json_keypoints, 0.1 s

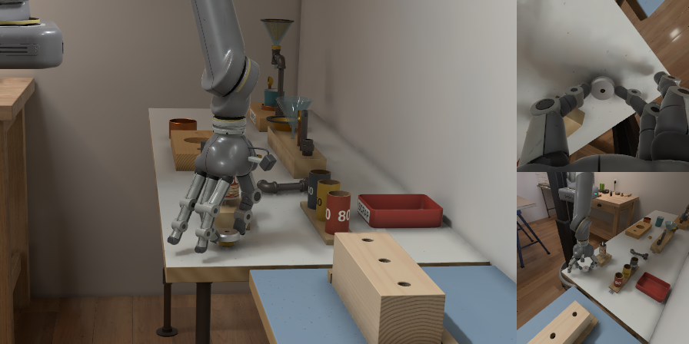R 430 -403 856, 0 0 -100, -85 -53 -1, 42, tips 0 -34 176, 30 95 176, 0 31 178, -30 102 174. Camera 56 -1859 1330, 28 93 -24, 96 -28 3
{"arm": {"points": [429.7, -403.2, 976.1, 456.6, -386.2, 856.3, 403.9, -419.5, 856.0], "thumb": [0.0, -34.3, 175.6], "index": [30.3, 94.9, 175.7], "middle": [0.0, 31.4, 178.2], "ring": [-30.3, 102.3, 173.9]}}

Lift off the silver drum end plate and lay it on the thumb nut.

{"arm": {"points": [429.8, -403.2, 976.7, 458.7, -385.0, 856.9, 402.0, -420.8, 856.5], "thumb": [0.0, -37.8, 175.6], "index": [30.3, 95.0, 175.6], "middle": [0.0, 33.9, 178.1], "ring": [-30.3, 103.6, 173.7]}}
